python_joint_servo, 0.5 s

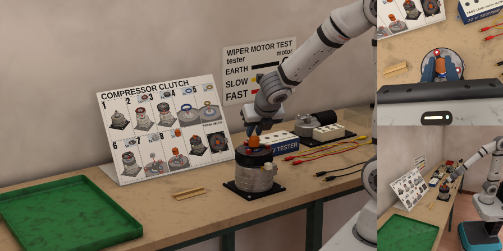R joints 2 -1 135 113 -24 93, 498 -102 180, 52 -40 -76, -61 -79 -1, 18. Torso joints 412. Base. Camera -374 1388 781, 57 -76 -32, -81 -59 -3
arm.servo_j([0.042, -0.014, 2.364, 1.980, -0.421, 1.627])
arm.gripper.move(0.018)
torso.move(0.412)
base.move(0.000, 0.000, 0.000)

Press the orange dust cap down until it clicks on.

arm.servo_j([0.042, 0.014, 2.377, 1.894, -0.406, 1.721])
